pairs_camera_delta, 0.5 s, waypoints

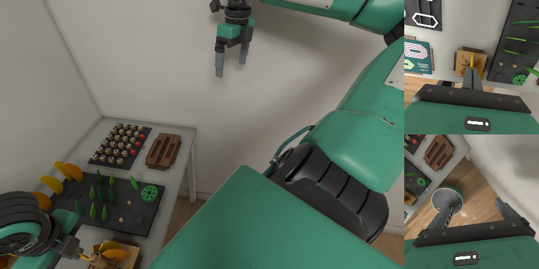R 91 -212 563, 0 70 71, 67 -52 52, 110. L -304 285 436, 0 70 71, 19 -70 69, 2. Base. Camera 655, 0 -70 -71

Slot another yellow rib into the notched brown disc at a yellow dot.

R: position x=+0 y=+0 z=+0 rotation rx=+0.1 ry=+0.0 rz=+0.0 | L: position x=+7 y=+4 z=+4 grip=-2 | base forward=+0 left=+0 turn_left=+0.0
